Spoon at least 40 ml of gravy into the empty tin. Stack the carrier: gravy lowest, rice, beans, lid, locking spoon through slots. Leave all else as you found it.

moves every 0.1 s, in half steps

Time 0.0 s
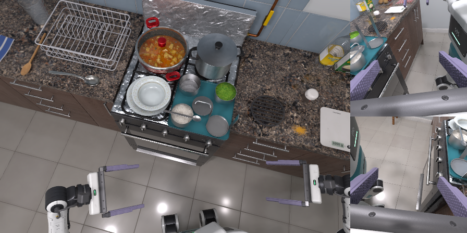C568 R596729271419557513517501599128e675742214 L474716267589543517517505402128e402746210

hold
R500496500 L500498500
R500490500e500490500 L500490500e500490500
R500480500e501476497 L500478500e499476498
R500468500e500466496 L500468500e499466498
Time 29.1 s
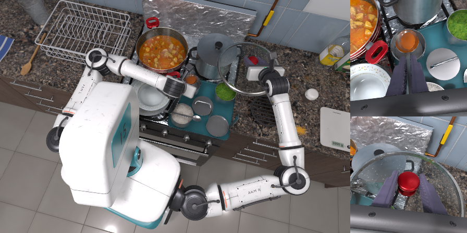C568 R589702396500557582600500500043e594680267 L520732380522587545589501455010e435682375

L506484515448500526500
L510486515453500524500
L509486518461500521500
L507486519466500517500
L506488517471500515500
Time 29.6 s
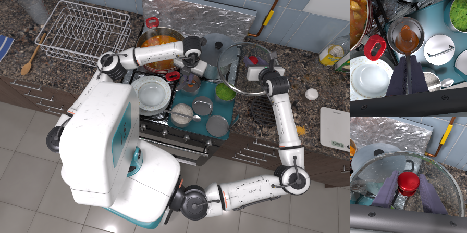C568 R589702396500557582600500500043e594680267 L523729384503600505589500454010e447680370

L504492511480498510500
L502496506491498505500
hold
hold
L498498501
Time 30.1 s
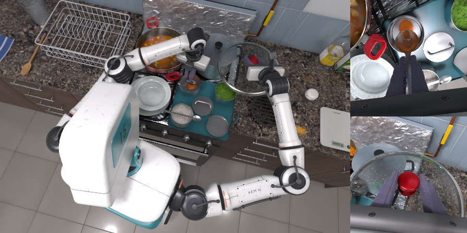C568 R589702396500557582600500500043e594680267 L523728385499600499589500455010e454679365

hold
hold
hold
hold
hold
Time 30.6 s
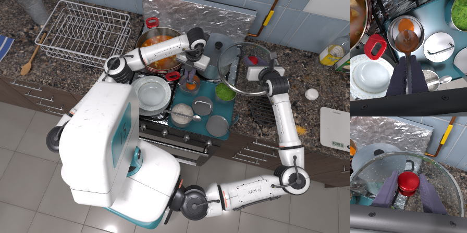C568 R589702396500557582600500500043e594680267 L523728385499600499589500455009e454679365

hold
hold
L496504495511500494500
L494510489521500488500
L489514483530500484500
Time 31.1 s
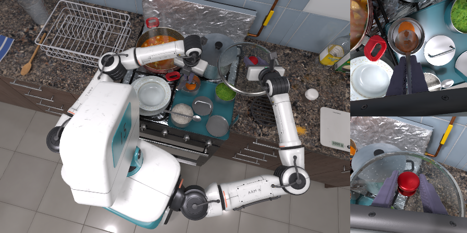C568 R589702396500557582600500500043e594680267 L522730384505599510589500455009e448680369

L488514479536500482500
L488516474541500478500
L485518471545500477500
L485516471547502476500
L489510476545502477500
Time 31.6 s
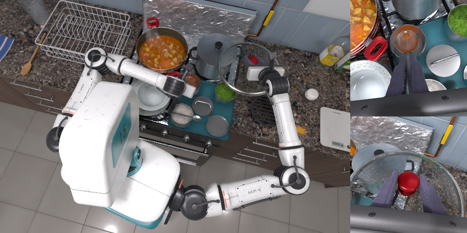C568 R589702396500557582600500500043e594680267 L519734378525583550589500455009e434681376

L494502485537500480500
L499496496527500486500
L491490521518496491500
L471486554509486497500
L453484579502476499500
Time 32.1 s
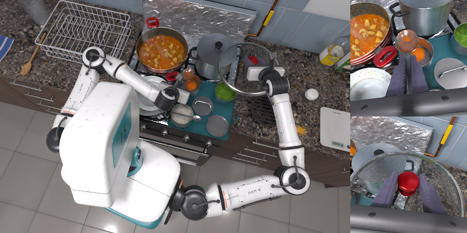C568 R589702396500557582600500500043e594680267 L515732384528569567592500461009e432681376

L441484593496472501500
L436484598493470505500
L434484597486470509500e457486505
L435488590475474518500
L438494581460478525500
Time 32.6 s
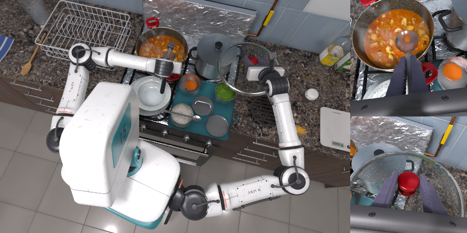C568 R589702396500557582600500500043e594681267 L497729410503581558599507486009e421679378

L454514560456484525500
L480542533466490517500
L497560514480494510500
L501560504
L500550500
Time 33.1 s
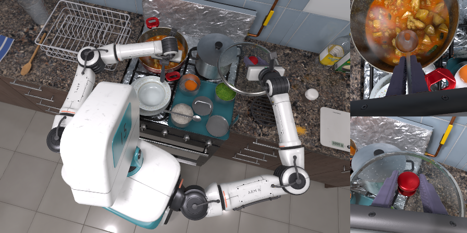C568 R589702396500557582600500500043e594681267 L493742417489592538598515491009e426683378

L497540499
L500528500
L500514500
hold
hold
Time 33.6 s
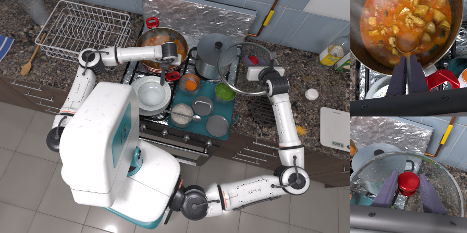C568 R589702396500557582600500500043e594681267 L493747417490592538598515491010e426686378

hold
hold
hold
hold
hold
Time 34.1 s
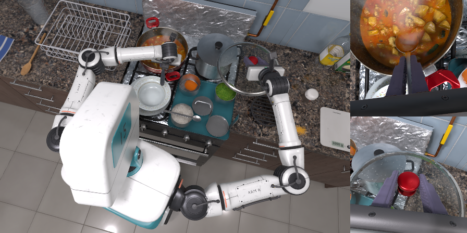C568 R589702396500557582600500500043e594681267 L493747417490592538598515491010e426686378

L498478488526498490500
L494458479553496482500
L494454483569498479500
L497462493566500477500
L505468490543504484500
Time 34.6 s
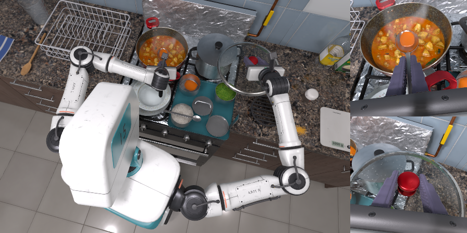C568 R589702396500557582600500500043e594681267 L492738413503563578600501495010e419684379

L510470486519506493500
L515480482506508498500
L518490480500508500500
L518496480500508500500
L518498480500508500500
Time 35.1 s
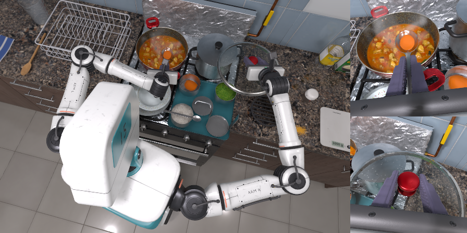C568 R589702396500557582600500500043e594681267 L497734409509559580599500488010e420683379

L519498478500508500500
L521498475500510500500
L533498458500514500500
L547498438498520501500e533490492
L561500418498528501500
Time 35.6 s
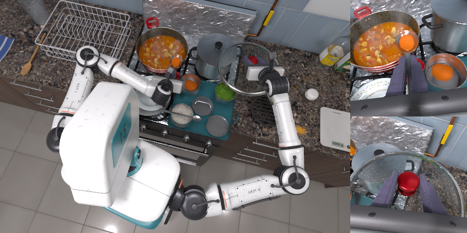C568 R589702396500557582600500500043e594681267 L507734397520560578597500474010e425682378

L570500406494532502500
L565498412483530506500
L552494427471524513500
L530490459458514518500
L510488486449504523500
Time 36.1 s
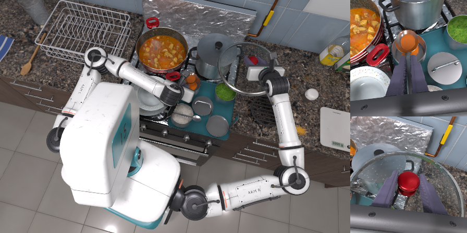C568 R589702396500557582600500500043e594681267 L520733379527580553589500455010e434680375

L502486506446500527500
L506486515450500525500
L511486517455500521500
L510486520459500522500
L507486519465500520500
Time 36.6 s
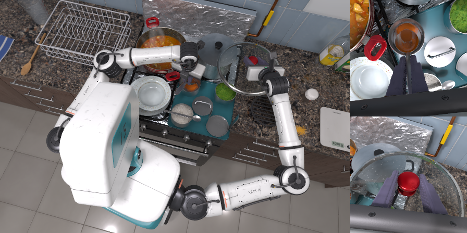C568 R589702396500557582600500500043e594681267 L522729383505599511589500455010e443679371

L506488517471500515500
L504492511482500509500
L502496506493500503500
L499498503
L498498501
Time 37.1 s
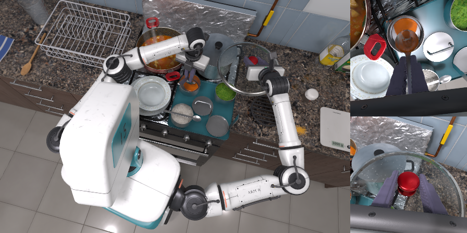C568 R589702396500557582600500500043e594681267 L523728385500600499589499454009e453678366

hold
hold
hold
L497498499498500501500
hold
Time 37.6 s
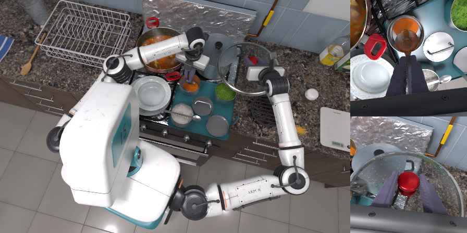C568 R589702396500557582600500500043e594681267 L523728385500600498589499455009e453678366

hold
hold
hold
hold
L500500500
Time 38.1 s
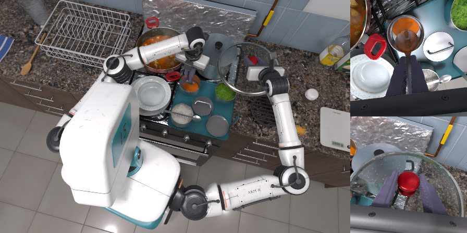C568 R589702396500557582600500500043e594681267 L523728385500600498589499454009e453678366

hold
hold
hold
hold
hold
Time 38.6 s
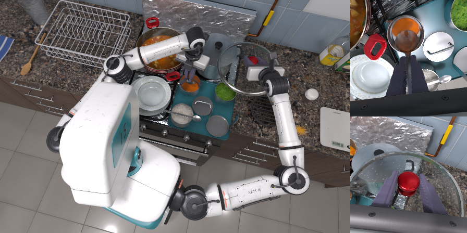C568 R589702396500557582600500500043e594681267 L523728385500600498589499454009e453678366

hold
L496502495511500496500
L494508489524498489500
L489514483530498484500
L488516479535500480500
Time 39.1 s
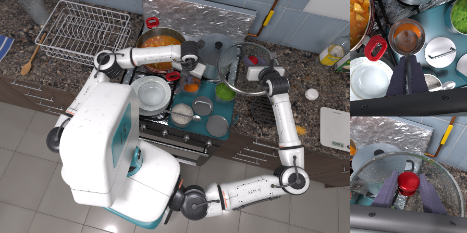C568 R589702396500557582600500500043e594681267 L521730383508598517590500456009e444679371

L486518475541502478500
L485518471545500477500
L487514471547500476500
L489510476545500479500
L494504485538500482500
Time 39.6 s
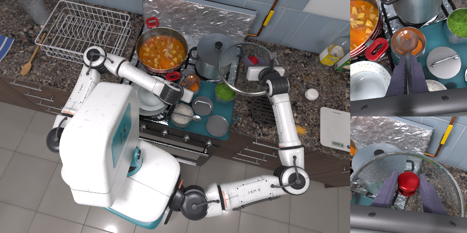C568 R589702396500557582600500500043e594681267 L518734377528578556589500455009e434679375

L499496496527500486500
L491490521518496491500
L471488554509486497500
L453484579502476499500
L441482594496472501500
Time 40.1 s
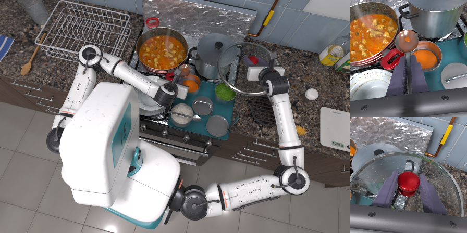C568 R589702396500557582600500500043e594681267 L511732389524570567594500467009e429678376

L436484597493470503500
L433486595485470510500
L435488590475474518500
L440494580460478525500
L453512558456484525500
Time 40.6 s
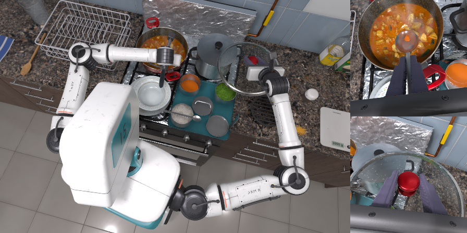C568 R589702396500557582600500500043e594681267 L494729414496587550599511489009e421677378

L480542531466490517500
L495560515482496509500
L501560504494500502500
L500550500
L500540500
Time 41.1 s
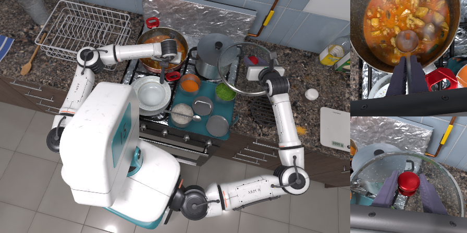C568 R589702396500557582600500500043e594681267 L493744416490592538598515490009e425684378

L499528498
L499514498
hold
hold
hold
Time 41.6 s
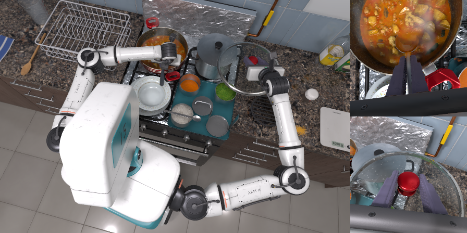C568 R589702396500557582600500500043e594681267 L493747416490592538598515490010e425685378

hold
hold
L496478489525496493500e477482502
L494458479554494484500
L496454484569498479500
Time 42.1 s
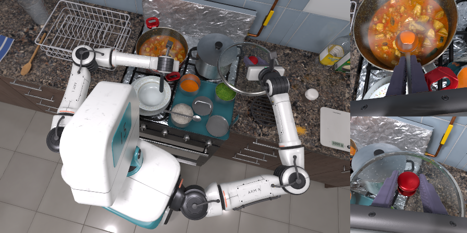C568 R589702396500557582600500500043e594680267 L492741414496579561600509496010e421682379

L499464492566500477500
L505468492543504484500
L510470486519508493500
L515480482504508499500
L516490481500508500500
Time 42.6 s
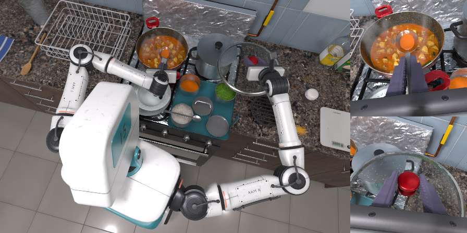C568 R589702396500557582600500500043e594680267 L495734411507559580600500492010e419681379

L518496480500508500500
L518498480502508499500
L520498480500508500500
L523498475500510500500
L535498457500516500500
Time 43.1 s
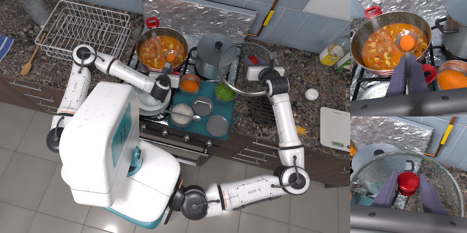C568 R589702396500557582600500500043e594680267 L501734404514559579598500483010e422680378

L549498437498522501500e531492493
L563500417496526501500e545488488
L570500406494530500500
L563498412483528506500
L551494430469524514500
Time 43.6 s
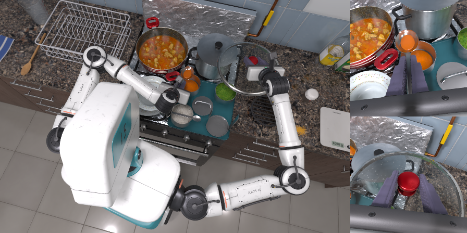C568 R589702396500557582600500500043e594681267 L518734382530568567591501459010e433679375

L528490460458514518500
L508488488451504523500
L503486507448500526500
L506484515448500526500
L509486518453500522500
